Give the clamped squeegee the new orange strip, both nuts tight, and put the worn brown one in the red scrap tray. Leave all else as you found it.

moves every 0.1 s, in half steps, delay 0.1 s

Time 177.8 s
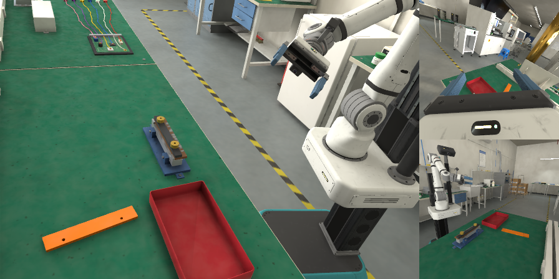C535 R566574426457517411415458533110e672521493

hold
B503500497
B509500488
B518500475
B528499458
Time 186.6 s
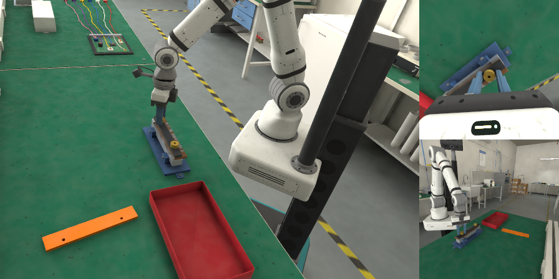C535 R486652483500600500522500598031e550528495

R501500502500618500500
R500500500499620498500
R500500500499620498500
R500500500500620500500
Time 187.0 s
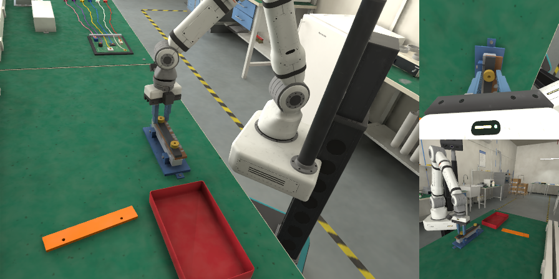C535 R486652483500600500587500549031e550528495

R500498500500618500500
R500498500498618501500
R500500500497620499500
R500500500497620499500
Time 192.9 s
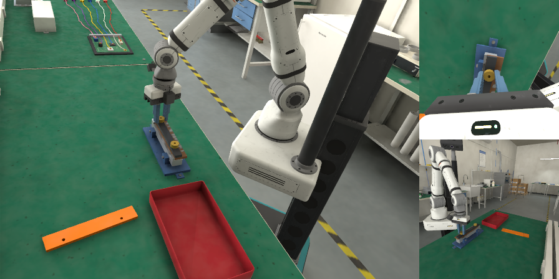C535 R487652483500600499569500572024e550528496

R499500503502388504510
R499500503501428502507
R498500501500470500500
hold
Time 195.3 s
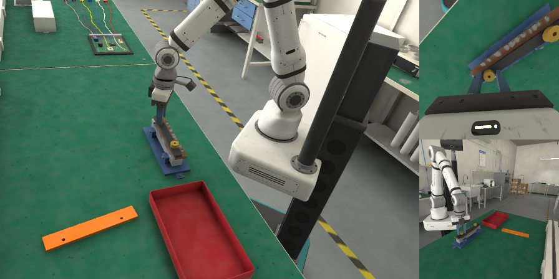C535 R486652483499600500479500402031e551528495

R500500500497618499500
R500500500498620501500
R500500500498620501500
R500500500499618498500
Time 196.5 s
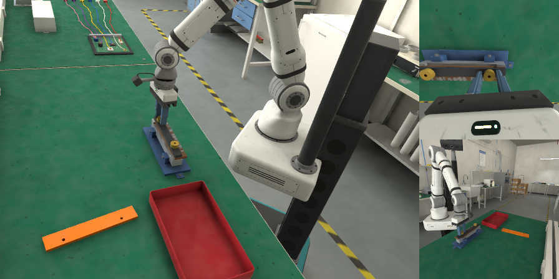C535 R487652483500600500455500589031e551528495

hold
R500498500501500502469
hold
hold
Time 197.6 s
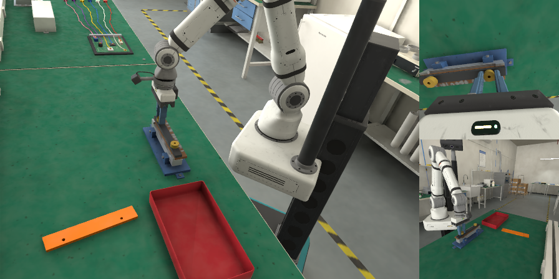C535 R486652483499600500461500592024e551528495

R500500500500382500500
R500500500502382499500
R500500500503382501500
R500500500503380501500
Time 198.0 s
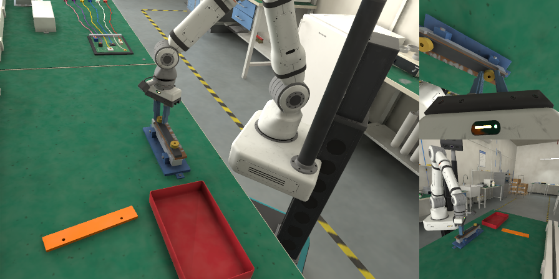C535 R486652483500600500410500543024e551528495

R500500500501380502500
R500500500501380502500
R500500500501382502500
R500500500501380502500
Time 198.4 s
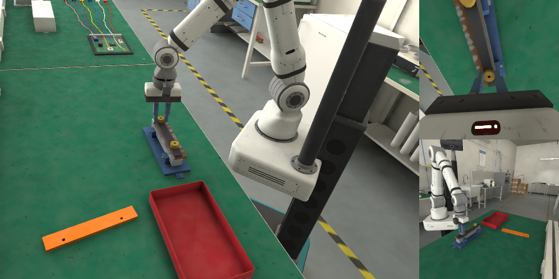C535 R486652483500600500408500462024e551528495

R500500500501380502500
R500500500501380502500
R500500500501382502500
R500500500501382502500
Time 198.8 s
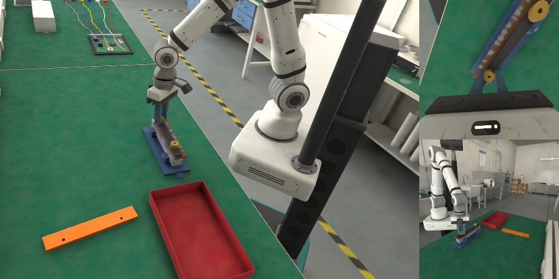C535 R487652483500600500467500406024e551528495

R500500500501380502500
R500500500501380502500
R500500500501380502500
R500500500501380502500
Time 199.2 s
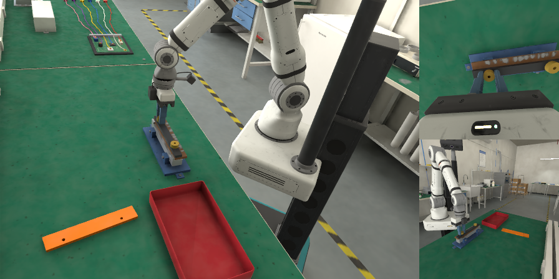C535 R487652483500600499548499412024e551528496

R500500500501380502500
R500500500502382504500
R500500500502382504500
R500500500502380504500
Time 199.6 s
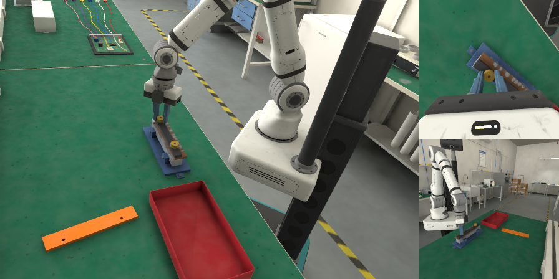C535 R486652483501600499597499476024e551528496

R500500500501380502500
R500500500501380502500
R500500500501382502500
R500500500501382502500
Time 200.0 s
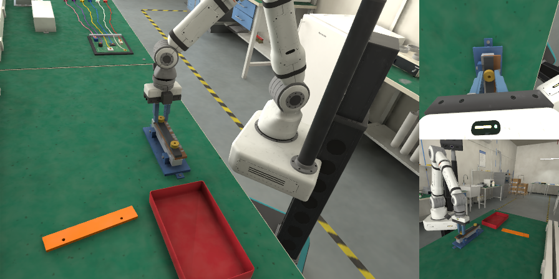C535 R486652483501600500583500556024e550528496

R500500500501380502500
R500500500501388502510
R500500500501426502507
hold
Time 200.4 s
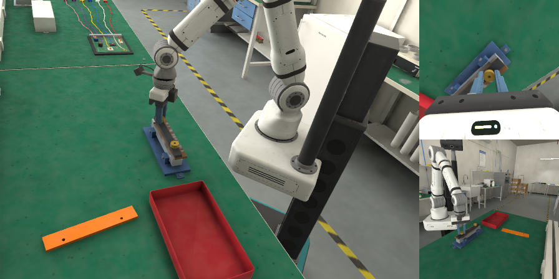C535 R486652483501600500515500599027e550528495

hold
hold
hold
hold
hold
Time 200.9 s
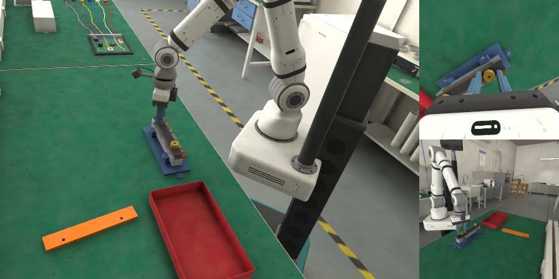C535 R486652483500600500502500600034e551528495

hold
hold
R500500500500546500500
R500500500498592501500
R500500500498616501500
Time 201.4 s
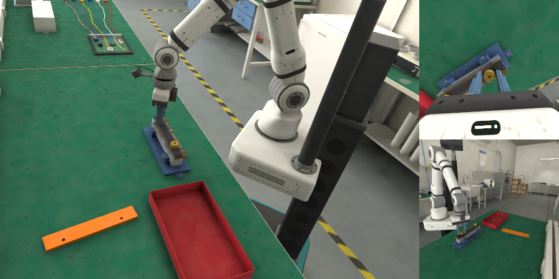C535 R486652483500600500512500599031e551528495

R500500500499618498500
R500500500499620498500
R500500500500620500500
R502498499500620500500
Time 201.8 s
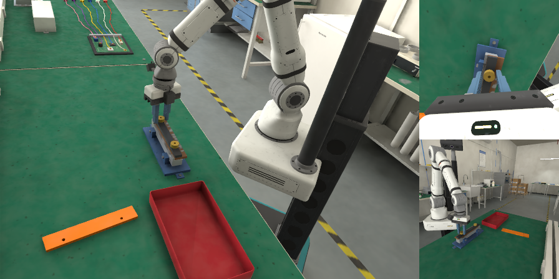C535 R486652483500600500581500558031e550528495

R502498499498620501500
R500500500497620499500
R500500500497618499500
R500500500499618498500
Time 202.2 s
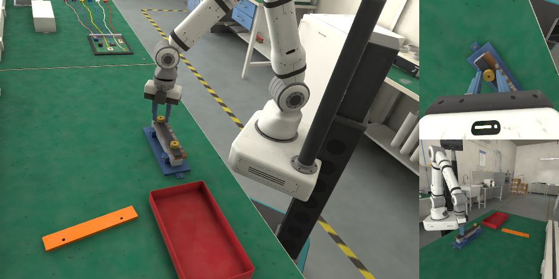C535 R487652483499600500598501478031e551528495

R500500500500618500500
R500500500500620500500
R500500500497620499500
R500500500497620499500
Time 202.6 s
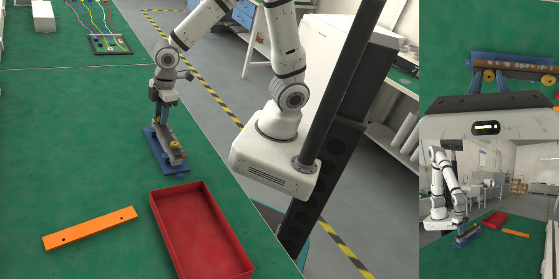C535 R486652483499600500550501413031e551528495

R500500500499618498500
R500500500499618498500
R500500500500620500500
R500498500498620501500
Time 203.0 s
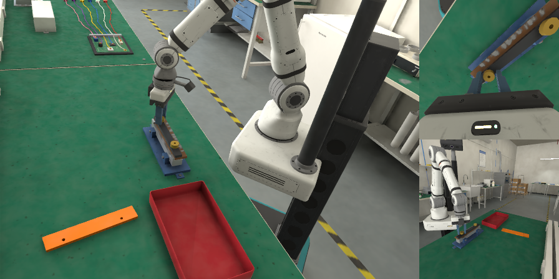C535 R486652483500600500469500405031e551528495

R500498500498618501500
R500500500497618499500
R500500500499620498500
R500500500499620498500
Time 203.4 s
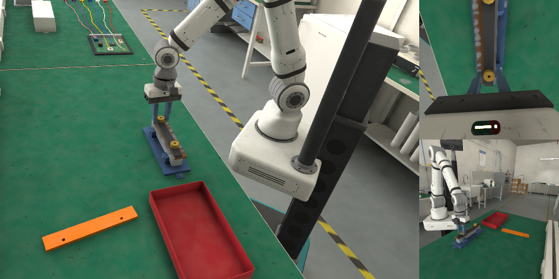C535 R486652483500600500409500459031e551528495

R500500500500620500500
R500500500498618501500
R500500500498618501500
R500498500500620500500
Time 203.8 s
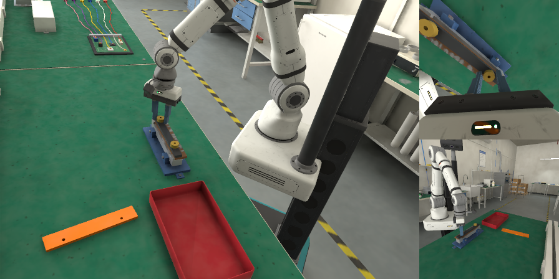C535 R486652483500600500409500541031e551528495

R500500500499612498500
R500500500500572500500
R501500502500530500500
hold
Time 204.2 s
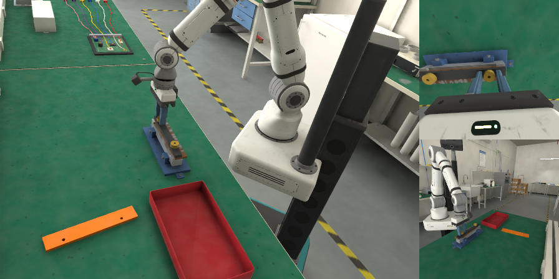C535 R486652483500600500458500591031e551528495

R500500500500500500469
hold
hold
hold
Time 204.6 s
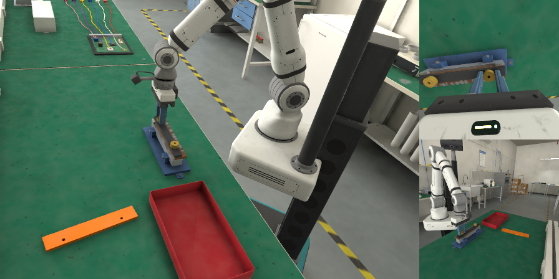C535 R486652483500600500460500592025e551528495

hold
hold
R500500500500454500500
R500498500500406500500
R500498500500382500500
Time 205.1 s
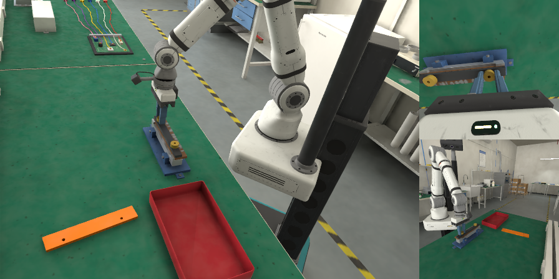C535 R486652483500600500451500587024e551528495

R500500500501382502500
R500500500501382502500
R500498500501380502500
R500498500501380502500
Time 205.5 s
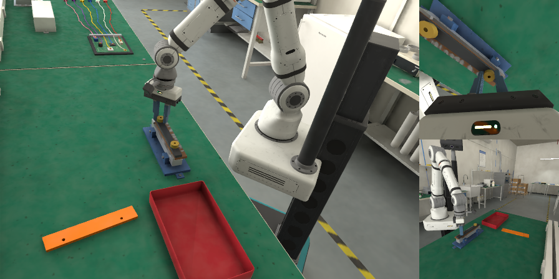C535 R486652483500600499403500523024e551528496

R500498500501380502500
R500498500501380502500
R500498500501380502500
R500498500501382502500
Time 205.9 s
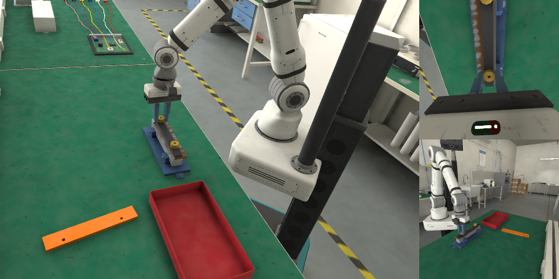C535 R486652483500600500418500443024e551528496

R500498500501382502500
R500498500501380502500
R500498500501380502500
R500498500501380502500
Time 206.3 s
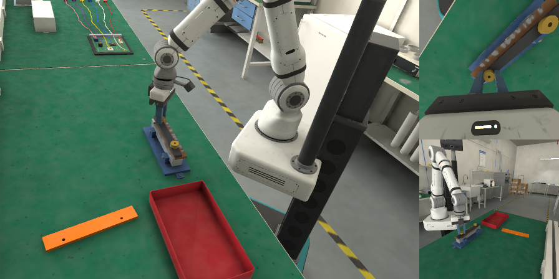C535 R486652483500600500487500401024e551528495

R500500500501382502500
R500500500503382501500
R500498500503380501500
R500498500501380502500
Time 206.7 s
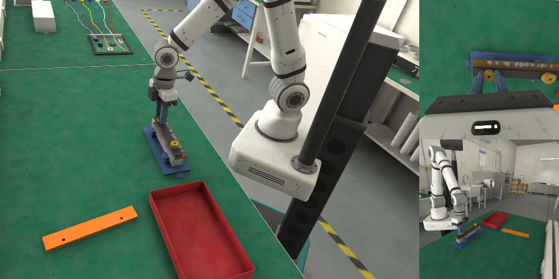C535 R486652483500600499564499423024e551528496

R500498500501380502500
R500498500501380502500
R500500500501380502500
R500500500501382502500
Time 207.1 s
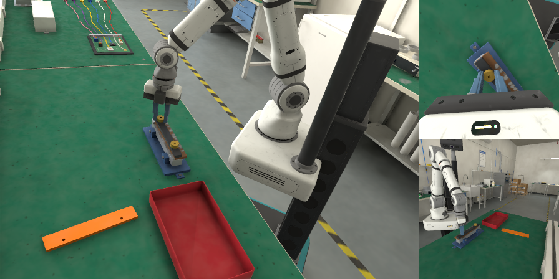C535 R486652483501600500600499497024e551528496

R500498500501382502500
R500498500501380502500
R500498500501380502500
R500498500501380502500
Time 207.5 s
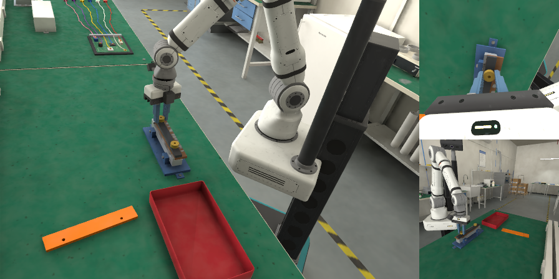C535 R486652483501600500569500572024e551528495

R500500500501388502510
R500500500501428502507
R500500500500470500500
hold
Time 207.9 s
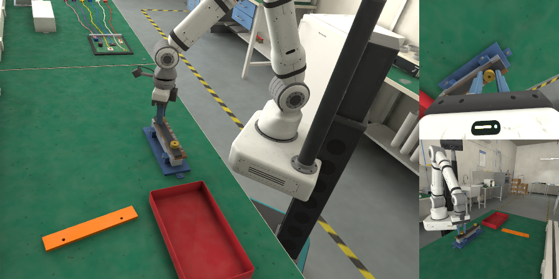C535 R486652483500600500504500600031e551528495

hold
hold
R500498500498548501500
R500498500498594501500
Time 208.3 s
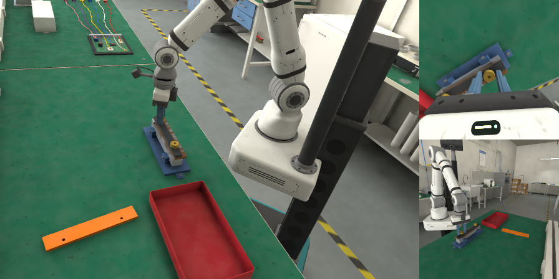C535 R486652483500600500502500600031e551528495

R500500500500618500500
R500500500499618498500
R500500500499618498500
R500500500500620500500
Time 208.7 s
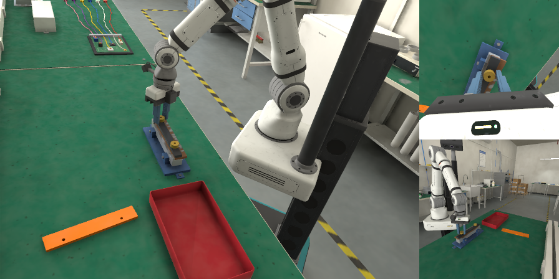C535 R486652483500600500567500574031e551528495

R500500500500620500500
R500500500498620501500
R500498500497618499500
R502500499499618498500
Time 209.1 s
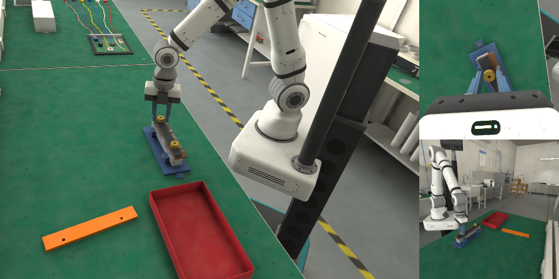C535 R486652483499600500600501499031e551528495

R500500500499620498500
R500500500500620500500
R500498500498620501500
R500500500498618501500
